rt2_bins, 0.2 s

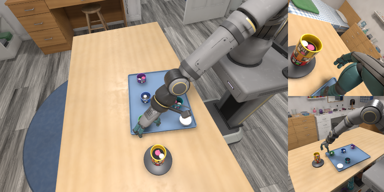R 561 224 98, 0 0 -100, 96 27 0, 65, tips 13 0 105, 20 78 106, 5 78 105. Base. Camera 597 437 606, -8 -58 -81, -97 23 -6

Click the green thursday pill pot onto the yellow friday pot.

0 131 101 113 128 128 128 52 128 128 128 128 128 128 128 128 128 128 128 128
